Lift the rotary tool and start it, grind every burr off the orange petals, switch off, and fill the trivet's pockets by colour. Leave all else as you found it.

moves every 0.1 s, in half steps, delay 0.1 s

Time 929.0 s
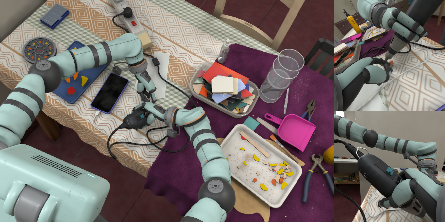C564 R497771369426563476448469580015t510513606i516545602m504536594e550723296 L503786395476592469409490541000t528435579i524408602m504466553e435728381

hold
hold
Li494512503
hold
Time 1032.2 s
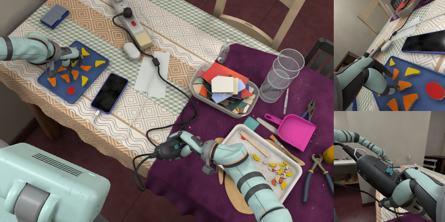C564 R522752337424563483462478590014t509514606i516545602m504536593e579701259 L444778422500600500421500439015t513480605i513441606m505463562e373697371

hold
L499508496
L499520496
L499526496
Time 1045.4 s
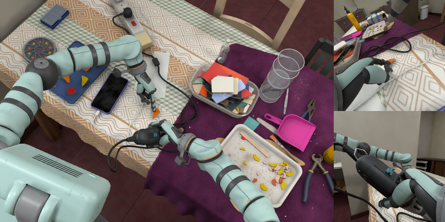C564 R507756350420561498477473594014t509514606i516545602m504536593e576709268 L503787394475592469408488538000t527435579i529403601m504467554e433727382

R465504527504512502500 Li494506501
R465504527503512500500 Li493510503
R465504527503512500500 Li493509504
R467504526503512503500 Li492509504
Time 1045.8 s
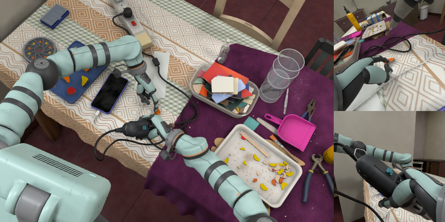C564 R500758357419559505485471595014t509514606i516545602m504536593e573715274 L503787394475592469408488538000t527435579i529402597m504467554e433727382

R474506522501508502500 Li492509504
R480504517503506500500 Li492510505
R486504512 Li491510505
R491504508 Li491511505
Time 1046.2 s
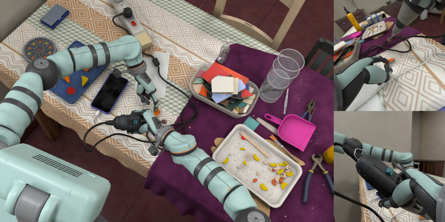C564 R494760362419558511491469595014t509514606i516545602m504536593e569720277 L503787394475592469408488538000t527435579i528402598m504467554e433727382

R494504508 Li491512505
R494504508 Li490514505
R492504506 Li490514505
R495506507 Li490514505
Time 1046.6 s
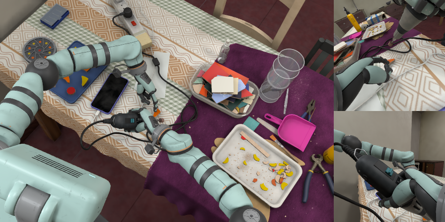C564 R492762364419558512492469595014t509514606i516545602m504536593e567723279 L503787394476592469408489539000t527435579i527403599m504467554e433727382

R494506508 Li491514505
R494504508499500498500 Li492514505
R494504508 Li492511504
R494504508 Li492512504
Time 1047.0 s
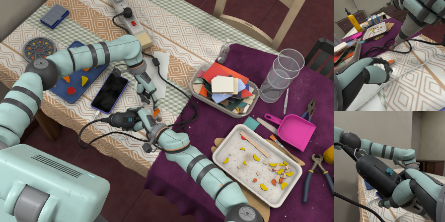C564 R490764366419558512492469595014t509514606i516545602m504536593e566724281 L503786394476592469408489538000t527435579i524406601m504467554e433727382

R495504507 Li493513504
R495504507
R495502504 Li493514504
R497500503
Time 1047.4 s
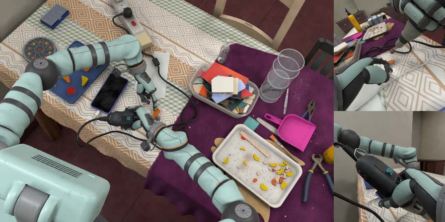C564 R489766367419558512492469595014t509514606i516545602m504536593e564726283 L503786394477592469408490538000t527435579i524406601m504467554e433727382

R500498503 Li493514504
hold
R500496500 Li493515504
hold
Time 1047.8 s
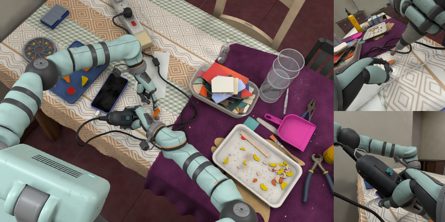C564 R488767368419558512492469595014t509514606i516545602m504536593e563726283 L503786394477592469408490538000t527435579i524406601m504467554e433727382

Li494515504
hold
Li494516504
hold
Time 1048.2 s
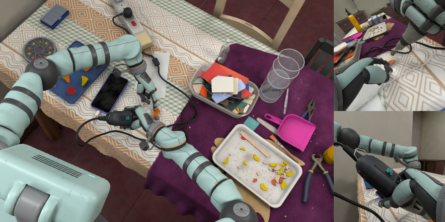C564 R488767368419558512492469595014t509514606i516545602m504536593e563726283 L503786394477592469408490538000t527435579i524406602m504467554e433727382

R498500504498504501500
R498504510498508501500 Li494516504
R496508514498510501500
R494508515497510500500 Li494516504
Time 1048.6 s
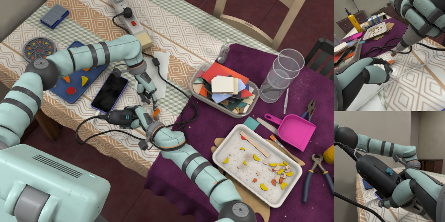C564 R488768370419557515496470595014t509514606i516545602m504536593e562729284 L503786394477592469408490538000t527435579i524407602m504467554e433727382

R493504511497508500500
R497500505 Li494517504
R497500503
hold
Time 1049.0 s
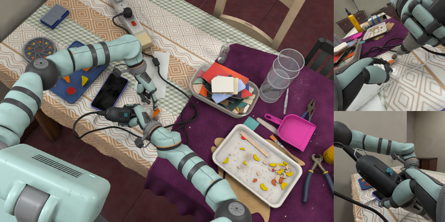C564 R487769372420557517500471596014t509514606i516545602m504536593e561730284 L503786394477592469408490538000t527435579i524407602m504467554e433727382

R498498501
hold
Li494517504
R499496498
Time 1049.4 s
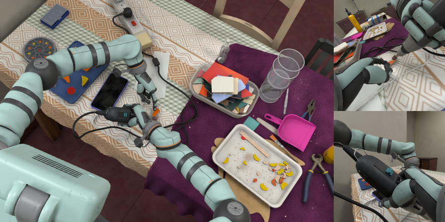C564 R487770372420557517500471596014t509514606i516545602m504536593e560731285 L503786394477592469408490538000t527435579i524408602m504467554e433727382

hold
hold
hold
hold
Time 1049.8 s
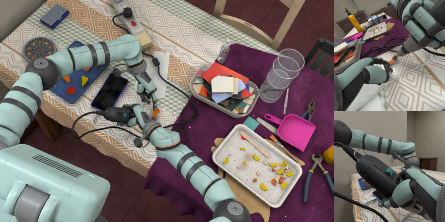C564 R486770372420557517500471596014t509514606i516545602m504536593e560731285 L503786394477592469408490538000t527435579i524408602m504467554e433727382

R500496500 Li495516504
R498496501
hold
hold
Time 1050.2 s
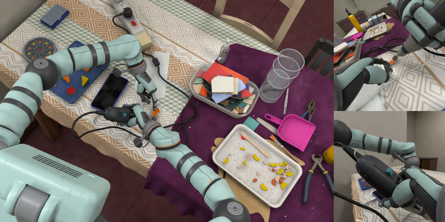C564 R486770372420557517500471596014t509514606i516545602m504536593e560731285 L503786394477592469408490538000t527435579i524409603m504467554e433727382

R499496498 Li494514503
Li494513503
R499496498
Li494512503
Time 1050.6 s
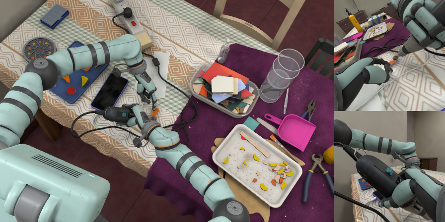C564 R486770372420557517500471596014t509514606i516545602m504536593e560731285 L503786394477592469408490538000t527435579i524410603m504467554e433727382

R499498498 Li494511503
Li494510502
hold
R502496499
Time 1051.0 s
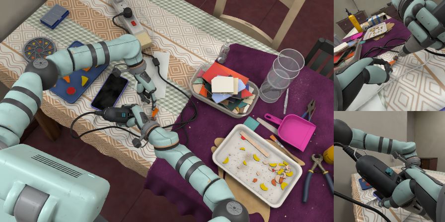C564 R485770372420557517500471596014t509514606i516545602m504536593e560731285 L503786394477592469408490538000t527435579i524411603m504467554e433727382

R499496498 Li494508502
hold
hold
Li493507502
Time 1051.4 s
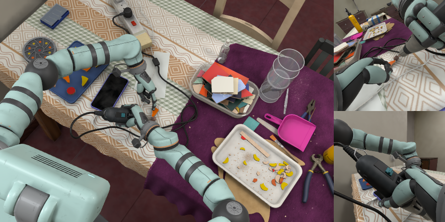C564 R485770372420557517500471596014t509514606i516545602m504536593e560731285 L503786394477592469408490538000t527435579i524411603m504467554e433727382

Li493506502
hold
R503496500 Li493505502
hold
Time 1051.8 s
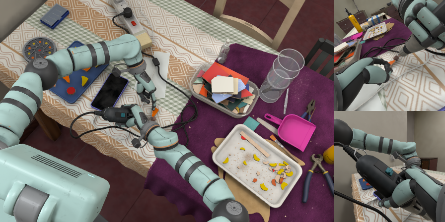C564 R485770372420557517500471596014t509514606i516545602m504536593e560731285 L503786394477592469408490538000t527435579i524410603m504467554e433727382

Li493505501
hold
hold
Li493504501
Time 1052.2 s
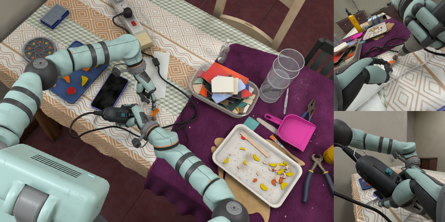C564 R485770372420557517500471596014t509514606i516545602m504536593e560731285 L503786394477592469408490538000t527435579i524410603m504467554e433727382

hold
hold
hold
Li493504502
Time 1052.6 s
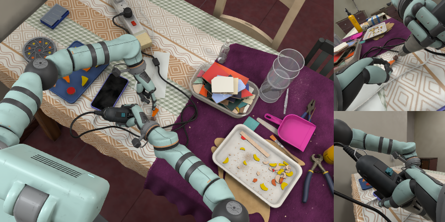C564 R485770372420557517500471596014t509514606i516545602m504536593e560731285 L503786394477592469408490538000t527435579i524408602m504467554e433727382

hold
hold
R503496500
Li493509503
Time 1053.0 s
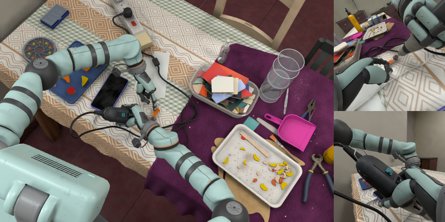C564 R485770372420557517500471596014t509514606i516545602m504536593e560731285 L503786394477592469408490538000t527435579i524405601m504467554e433727382

hold
Li494510503
hold
Li495511503
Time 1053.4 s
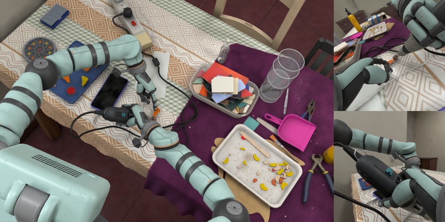C564 R485770372420557517500471596014t509514606i516545602m504536593e560731285 L503786394477592469408489538000t527435579i523404601m504467554e433727382

hold
R502496499 Li495512503
hold
hold
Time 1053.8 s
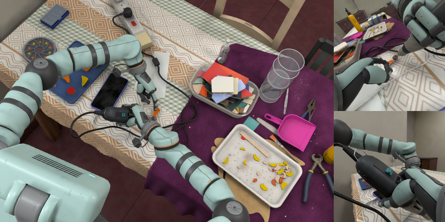C564 R485770372420557517500471596014t509514606i516545602m504536593e560731285 L503786394477592469408489538000t527435579i523404600m504467554e433727382

Li495513504
Li496514504
hold
Li496514505
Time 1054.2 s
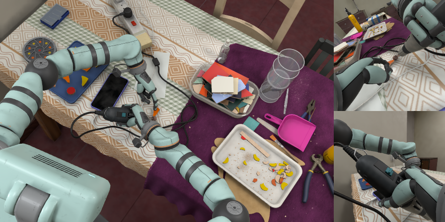C564 R486770372420557517500471596014t509514606i516545602m504536593e560731285 L503786394477592469408489538000t527435579i524406601m504467554e433727382

Li496515505
Li496513504
Li496513504
R503496500 Li496514504
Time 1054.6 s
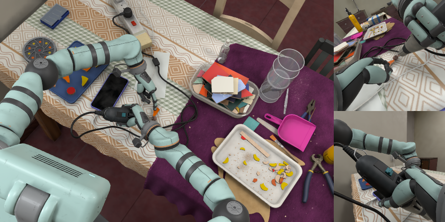C564 R485770372420557517500471596014t509514606i516545602m504536593e560731285 L503786394477592469408490538000t527435579i524406601m504467554e433727382

hold
R502496499500498500500
R500496497
R502494496500496500500 Li495515504
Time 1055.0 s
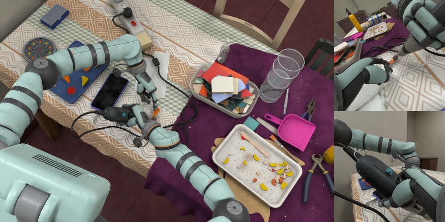C564 R486770372420557517500471596014t509514606i516545602m504536593e560731285 L503786394477592469408490538000t527435579i524406601m504467554e433727382

hold
R503496497500496500500
hold
R503496497500496497500 Li495514504
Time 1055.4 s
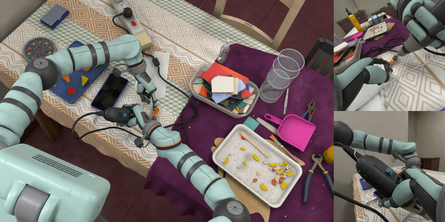C564 R486770372419556515497471596014t509514606i516545602m504536593e560731285 L503786394477592469408490538000t527435579i524408602m504467554e433727382

hold
R503496497500496500500
R502496496
R502496496500496500500
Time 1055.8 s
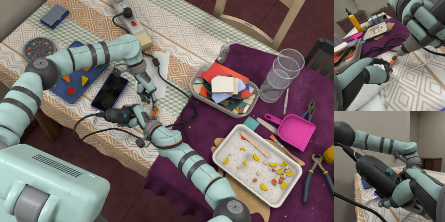C564 R486770371419557513495471596014t509514606i516545602m504536593e560730285 L503786394477592469408490538000t527435579i525409603m504467554e433727382

R503496497 Li494511503
R503496497499496498500
hold
R503496497500498500500
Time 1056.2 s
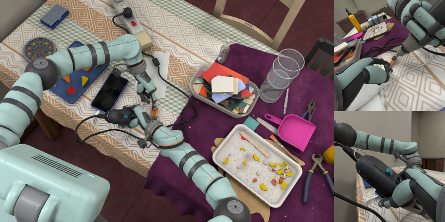C564 R487770371419557511492471595014t509514606i516545602m504536593e560729286 L503786394477592469408490538000t527435579i525410603m504467554e433727382

R503496497500496500500 Li494510502
R503496497
R503496497 Li494509502
R503496497500498500500
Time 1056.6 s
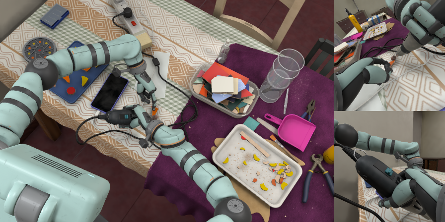C564 R487770370418557509491471595014t509514606i516545602m504536593e561728286 L503786394477592469408490538000t527435579i525410603m504467554e433727382

R502496499 Li493508502
hold
hold
Li493508502
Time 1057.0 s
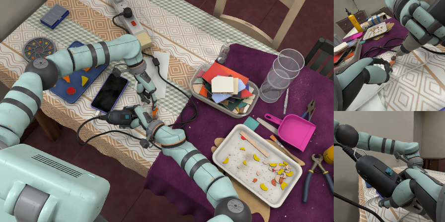C564 R487770370418557509490471595014t509514606i516545602m504536593e561728286 L503786394477592469408490538000t527435579i525409602m504467554e433727382

hold
hold
hold
Li494508503
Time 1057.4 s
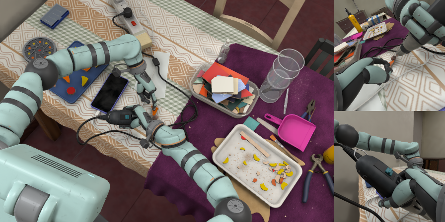C564 R487770370418557509490471595014t509514606i516545602m504536593e561728286 L503786394477592469408490538000t527435579i524409602m504467554e433727382

R501496502
Li494508503
hold
R502496499 Li494508503
